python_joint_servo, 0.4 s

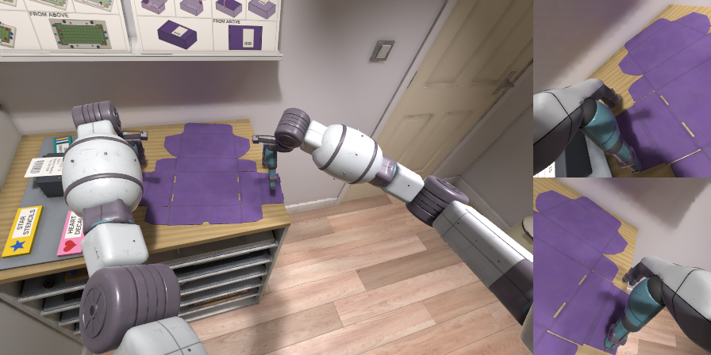R joints 87 34 -59 87 45 -94 65, 835 -174 937, -22 9 -97, 89 -39 -24, 119, tips 22 -14 152, 30 128 154, 6 131 155. L joints 96 14 -37 32 46 -76 -17, 1007 232 939, -23 9 -97, -89 38 24, 119, tips 21 14 152, 30 -129 153, 6 -130 154. Torso joints 467. Base. Camera 330 243 1630, 52 -42 -74, -50 -86 14
right.servo_j([1.522, 0.587, -1.032, 1.524, 0.782, -1.640, 1.140])
right.gripper.move(0.119)
right.move_thumb(0.022, -0.014, 0.152)
right.move_index(0.030, 0.128, 0.154)
right.move_middle(0.006, 0.131, 0.155)
left.servo_j([1.682, 0.237, -0.643, 0.567, 0.798, -1.319, -0.288])
left.gripper.move(0.119)
left.move_thumb(0.021, 0.014, 0.152)
left.move_index(0.030, -0.129, 0.153)
left.move_middle(0.006, -0.130, 0.154)
torso.move(0.467)
base.move(0.000, 0.000, 0.000)

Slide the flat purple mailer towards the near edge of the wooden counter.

right.servo_j([1.500, 0.592, -1.035, 1.530, 0.770, -1.624, 1.146])
right.move_index(0.030, 0.129, 0.154)
left.servo_j([1.666, 0.233, -0.642, 0.563, 0.794, -1.299, -0.290])
left.move_middle(0.006, -0.131, 0.154)
